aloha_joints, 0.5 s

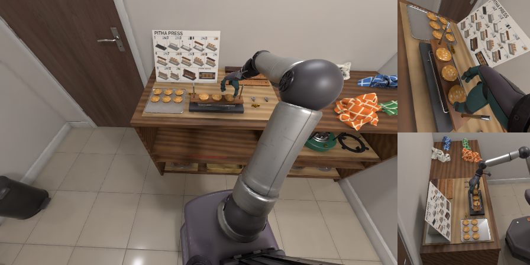R joints 36 34 19 77 24 50 -65, 625 -135 110, 0 0 -100, 86 52 0, 62, tips 15 9 124, 24 85 126, 7 85 125, -10 41 64, -22 39 59. Torso joints 542. Base. Camera 16 139 600, 60 -10 -80, -17 -98 0
[0.632, 0.585, 0.340, 1.342, 0.421, 0.877, -1.139, 0.64, 0.015, 0.009, 0.124, 0.024, 0.085, 0.126, 0.007, 0.085, 0.125, -0.010, 0.041, 0.064, -0.022, 0.039, 0.059, 0.542, 0.000, 0.000, 0.000]

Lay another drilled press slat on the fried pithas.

[0.296, 0.488, 0.159, 1.365, 0.257, 0.697, -0.549, 0.65, 0.015, 0.009, 0.124, 0.024, 0.086, 0.126, 0.007, 0.085, 0.125, -0.010, 0.040, 0.065, -0.022, 0.039, 0.059, 0.542, 0.000, 0.000, 0.000]
